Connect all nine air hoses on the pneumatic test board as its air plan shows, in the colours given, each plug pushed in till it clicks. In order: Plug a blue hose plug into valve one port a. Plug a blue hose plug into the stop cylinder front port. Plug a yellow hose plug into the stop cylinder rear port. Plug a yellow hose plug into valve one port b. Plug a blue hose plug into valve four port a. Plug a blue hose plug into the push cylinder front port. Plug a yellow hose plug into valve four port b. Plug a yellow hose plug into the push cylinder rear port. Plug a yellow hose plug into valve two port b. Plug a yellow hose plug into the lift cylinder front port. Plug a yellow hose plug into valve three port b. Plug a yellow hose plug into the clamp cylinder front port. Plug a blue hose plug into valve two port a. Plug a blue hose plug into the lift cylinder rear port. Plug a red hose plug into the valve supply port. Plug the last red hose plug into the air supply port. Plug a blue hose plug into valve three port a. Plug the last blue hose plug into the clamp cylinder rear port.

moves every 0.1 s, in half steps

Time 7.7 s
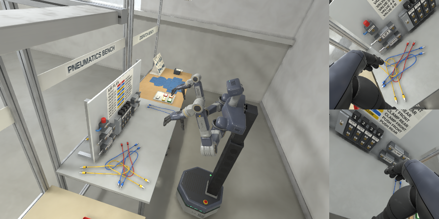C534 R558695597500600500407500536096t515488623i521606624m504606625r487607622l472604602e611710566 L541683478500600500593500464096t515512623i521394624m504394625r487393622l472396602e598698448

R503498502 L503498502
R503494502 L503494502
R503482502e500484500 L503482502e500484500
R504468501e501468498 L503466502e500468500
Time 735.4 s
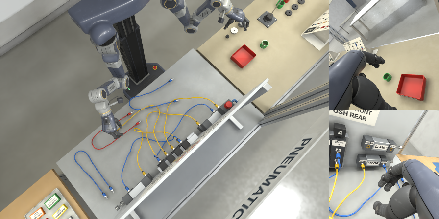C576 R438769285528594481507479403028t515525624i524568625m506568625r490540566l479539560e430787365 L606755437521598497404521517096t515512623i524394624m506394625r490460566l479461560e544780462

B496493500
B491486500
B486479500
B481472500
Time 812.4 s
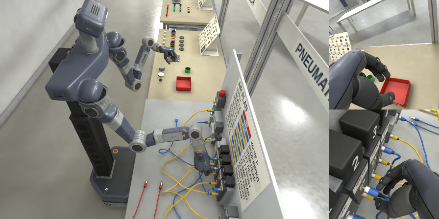C547 R567754378540591514495518402011t515533624i524559626m506560626r490540566l478540560e474730402 L520722572531594490420521444027t515474624i523432625m506432626r490459566l478461560e452741530

Rt500504500i500499500m500495500
Rt500502500m500494500
Rt500499500m500494500
Rt500499500m500494500
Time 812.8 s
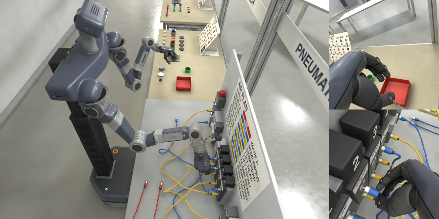C547 R567754378540591514495518402008t515534625i524560626m506554626r490540566l478540560e474730402 L520722572531594490420521444027t515474624i523432625m506432626r490459566l478461560e452741530

Rt501513496i499491497m500495497r500500499l500500499
Rt503525491i497485495m499491494r500500497l500500497
Rt504534485i496481493m499487491l501500497
Ri496482493r500500497
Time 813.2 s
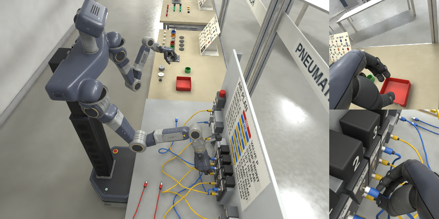C547 R568754378540591514495518402004t513536624i523558626m502553625r490540563l479540557e474730401 L520722572531594490420521444027t515474624i523432625m506432626r490459566l478461560e452741530

Rt505532485r500500497l501501498
R496498501l501500498
R499496501r500500497l500500498
R504496501i497482492r500501497l500500498
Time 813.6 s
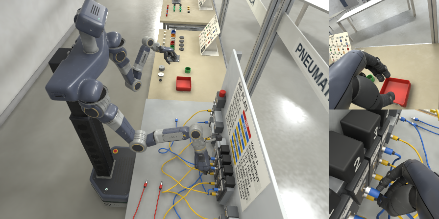C547 R568754378540591514494518402003t512537624i523558626m501553625r490540560l479540555e474730402 L520722572531594490420521444027t515474624i523432625m506432626r490459566l478461560e452741530

R510496501l500500498
R518496501
R524496501r500501498l500501498
R527496501
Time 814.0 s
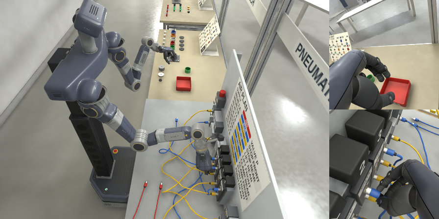C547 R570753378539591514494518402003t512537624i522557626m501553625r490541558l478541552e477728401 L519722572532594490420521444027t515474624i523432625m506432626r490459566l478461560e452741530

hold
Rr500501499l500501499
hold
hold
R506498503
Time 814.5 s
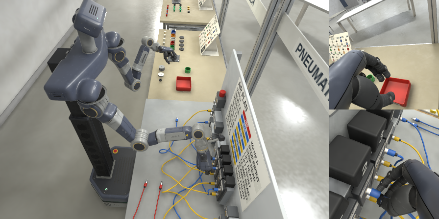C547 R570753377539591514494518402003t512537624i522557626m501553625r490542556l478542551e478727401 L519722572532594490420521444027t515474624i523432625m506432626r490459566l478461560e452741530

R497498503
R493500504
R490500504
R490498504
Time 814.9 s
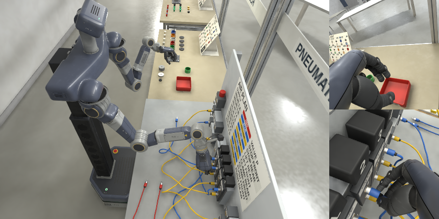C547 R569753378540591514494518402003t512537624i523558626m501553625r490542556l478542551e476729402 L520722572531594490420521444027t515474624i523432625m506432626r490459566l478461560e452741530

hold
R492500503
hold
hold
Rt506531486r499501499
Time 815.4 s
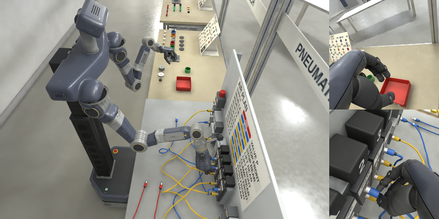C547 R569753378540590514495518402003t512537624i523558626m501553625r490542556l478542551e475729402 L520722572531594490420521444027t515474624i523432625m506432626r490459566l478461560e452741530

Rt505521491i499488495m504492495r500500502l501499501
Rt503503498i500501499m505505499r500499504l501497503
Rt502490500i501510500m503513500r500499506l501498507
Rt501488501i500510500m502514501r500499504
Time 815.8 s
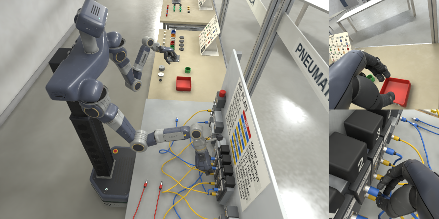C547 R568753378540591514495518402013t515534623i524564626m505561624r490542561l479539556e475729402 L519722572531594490420521444027t515474624i523432625m506432626r490459566l478461560e452741530

Rt500487501i500508499m501511501l500500504
Rt500494501i500503500r500500502
Rt500499500i500500499m500501500r500500502l500500502
R497496497i500499500
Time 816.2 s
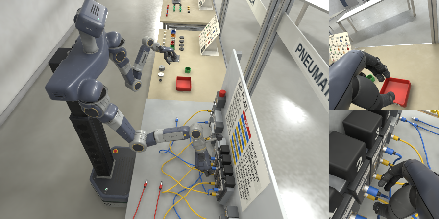C547 R568753378540591514495518402028t515525624i524568625m506569625r490541564l478539559e475729402 L520722572531594490420521444027t515474624i523432625m506432626r490459566l478461560e452741530

R484476496r500500502
R470456496500498500500
R460450509499488501500r500499501
R458456529497478503500r500499501
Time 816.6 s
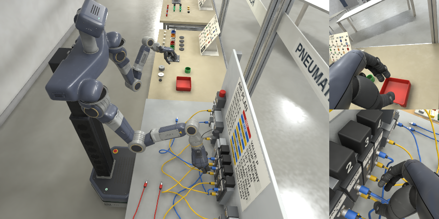C547 R562745380538591516501517401027t515526624i524568625m506568625r490541565l478539560e473731401 L519722572531594490420521444027t515474624i523432625m506432626r490459566l478461560e452741530

R465476547496472504500
R473494561494468506500
R475502571494466506500
R474500578494464506500
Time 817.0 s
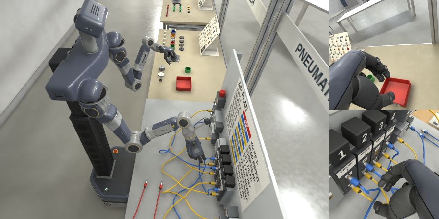C547 R556743394530593520524513404027t515526624i524568625m506568625r490540566l479539560e468734403 L520722572531594490420521444027t515474624i523432625m506432626r490459566l478461560e452741530

R471500581494464506500
R471500584493466504500
R469500585494466503500
R469498585494466503500
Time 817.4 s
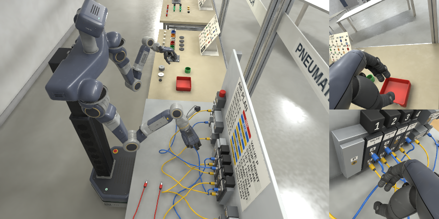C547 R549743413522595522548509413027t515526624i524568625m506568625r490540566l479539560e463737407 L520722572531594490420521444027t515474624i523432625m506432626r490459566l478461560e452741530

R468500586494466503500
R469500588493464501500e492504506
R469500588493464501500
R469498588493466501500
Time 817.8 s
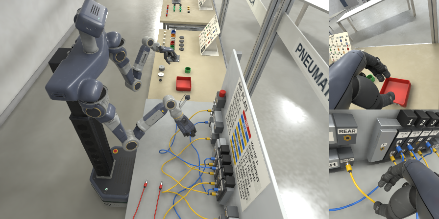C547 R543743432515597521569506428027t515526624i524568625m506568625r490540566l479539560e461738408 L520722572531594490420521444027t515474624i523432625m506432626r490459566l478461560e452741530

R469498588493466501500
R468500586493466501500
R468502586494466500500
R469508585493464499500
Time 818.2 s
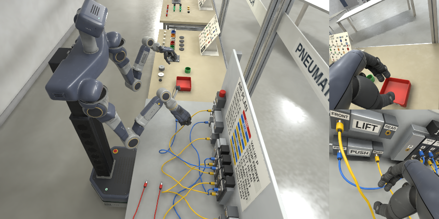C547 R536744452509598519586502448027t515526624i524568625m506568625r490540566l479539560e461738412 L520722572531594490420521444027t515474624i523432625m506432626r490459566l478461560e452741530

R469522582493464499500
R471536578493466499500
R475556568494468497500
R479570558494470497500
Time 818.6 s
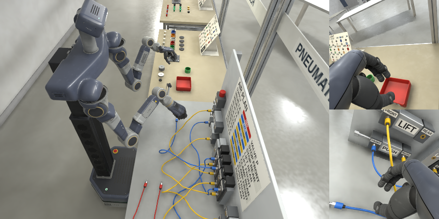C547 R531752467506599515595499469027t515526624i524568625m506568625r490540566l479539560e458739414 L520722573531594490420521444027t515474624i523432625m506432626r490459566l478461560e452741530

R482574547496474499500
R485566535497478497500
R489540520
R496512504501496499500
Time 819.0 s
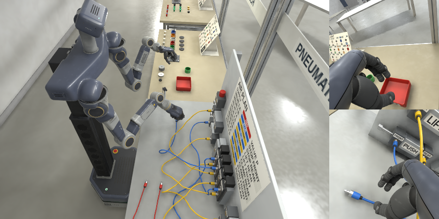C547 R528765475505599513599497484027t515526624i524568625m506568625r490540566l479539560e453741413 L520722572531594490420521444027t515474624i523432625m506432626r490459566l478461560e452741530

hold
hold
hold
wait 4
R504522516500496500500
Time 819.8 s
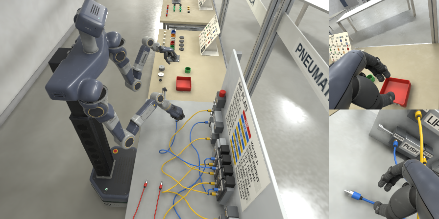C547 R528765475505599514599497485027t515526624i524568625m506568625r490540566l479539560e453741413 L520722573531594490420521444027t515474624i523432625m506432626r490459566l478461560e452741530

R509546534500490500500
R507554538500488500500
R506552534500490500500
R503546523500492500500e511494500
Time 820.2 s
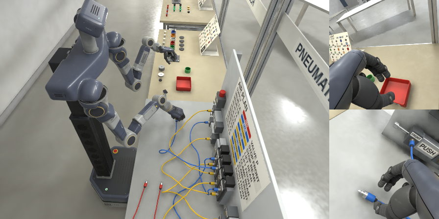C547 R530776483504599513600497492027t515526624i524568625m506568625r490540566l479539560e455740415 L520722573531594490420521444027t515474624i523432625m506432626r490459566l478461560e452741530

R500540508
R499530499
R496522499
R497510500
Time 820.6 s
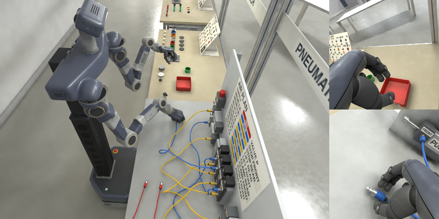C547 R530784484503599513600497494027t515526624i524568625m506568625r490540566l479539560e456740414 L520722572531594490420521444027t515474624i523432625m506432626r490459566l478461560e452741529

hold
hold
Rt500504500i500496500m500496500
Rt500505500m500495500
Ri500496500
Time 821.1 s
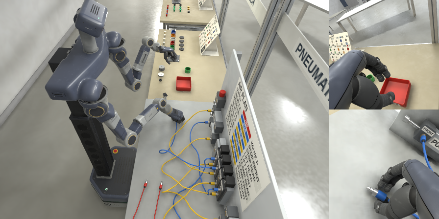C547 R530784484504599513600497494024t515527624i524566625m506566625r490540566l479539560e456740414 L520722572531594490420521444027t515474624i523432625m506432626r490459566l478461560e452741529

Rt500504500i500495500m500495500
Rt500504500m500496500
Rt500504500i500495500m500496500
Rt500502500i500495500m500496500
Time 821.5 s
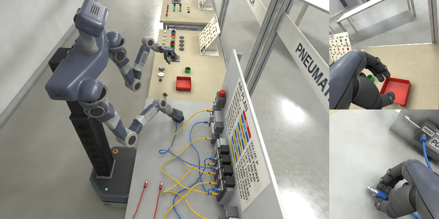C547 R530784484504599513600497494014t515532625i524561625m506561625r490540566l479539560e456740414 L520722572531594490420521444027t515474624i523432625m506432626r490459566l478461560e452741529

R499498496i500499500m501500500
R499486493t501511497i499496498m500497498r500500499l500500499
R499468490t502521492i498492496m500493496r500500497l501500497
R497444486t503526489i498488495m499489494
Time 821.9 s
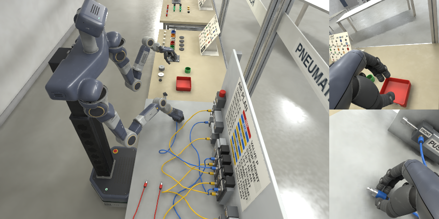C547 R530781483503599513600497494011t515534624i524560625m507560625r490540565l479539559e455740414 L520722573531594490420521444027t515474624i523432625m506432626r490459566l478461560e452741529

R497434483t503524490r500500497
R497454489t503523491i498488496m499488495r500500497l501500498
Rl500500498
R499498499r500500497l500500498
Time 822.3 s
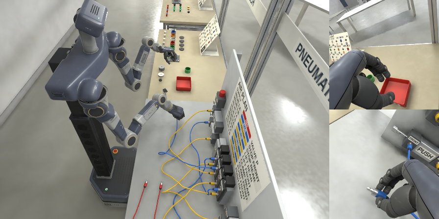C547 R530771481504599514600497494009t515535624i524559625m507560625r490540561l479539556e456740413 L519722572531594490420521444027t515474624i523432625m506432626r490459566l478461560e452741529

Rr500500497l500500498
R493498499
R465498504499496504500r500501498l500501498
R434496510496494507500
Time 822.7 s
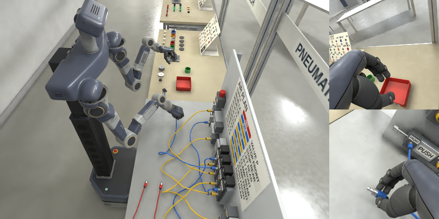C547 R527772482502599513600499495009t515535624i524559625m507560625r490540558l479540553e455740413 L520722573531594490420521444027t515474624i523432625m506432626r490459566l478461560e452741529

R415494515496492510500 L497498497
R410490515496494510500r499501499l500501498
R415472509499498510500
R426450503503504511500
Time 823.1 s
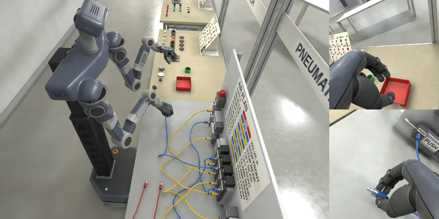C547 R509768485495599511600505499009t515535624i524559625m507560625r490541557l478541551e449742413 L519722572531594490420521444027t515474624i523432625m506432626r490459566l478461560e452741529

R453430493507512510500r500501499l500501499
R482414485511520506500
R500408477514524506500
R513412473516528504500
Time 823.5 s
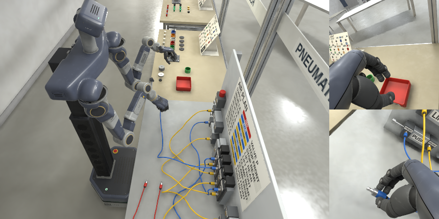C547 R503751482492598520598511486009t515535624i524559625m507560625r490542556l478542551e452741416 L520722572531594490420521444027t515474624i523432625m506432626r490459566l478461560e452741529

R524426467516530504500
R531442463514530503500e534488505
R538458459514532503500
R542470457514532503500
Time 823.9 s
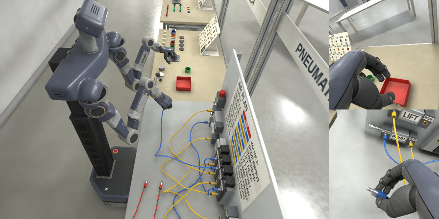C547 R509738475496595532592516465009t515535624i524559625m507560625r490542556l478542551e459739417 L520722572531594490420521444027t515474624i523432625m506432626r490459566l478461560e452741530

R544478456514530503500
R545482454513530501500
R545484454513532501500
R544484456513532501500
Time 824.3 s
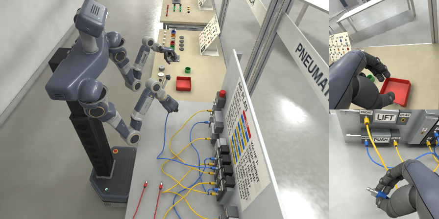C547 R519734467502591541583521449009t514535624i524559625m507560625r490542556l478542551e461738417 L520722572531594490420521444027t515474624i523432625m506432626r490459566l478461560e452741530

R544486456513532499500
R542486457513532499500
R541488459508532500500t505523491m499488494r500501500
R539492460506534500500
